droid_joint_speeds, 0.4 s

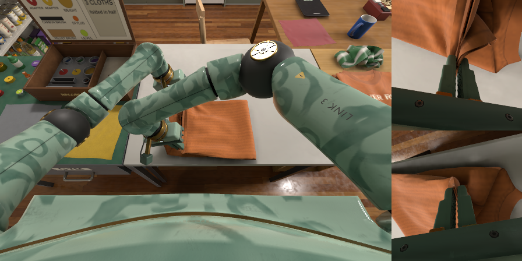R joints 88 -18 -117 78 123 -107 134, 334 57 831, -1 -40 -92, 2 92 -40, 5. L joints 55 15 -51 71 91 -97 66, 542 55 830, 0 -40 -92, 2 92 -40, 5. Torso joints 329. Base. Head 0 63. Camera 133 0 1344, 45 0 -89, 0 -100 0

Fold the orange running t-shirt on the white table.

[-0.17, -0.01, 0.09, -0.13, -0.22, 0.09, -0.10, 0.94, 0.01, 0.03, -0.07, -0.05, -0.08, -0.06, 0.03, 0.94, 0.000, 0.000, 0.000, 0.000, 0.00, 0.00]
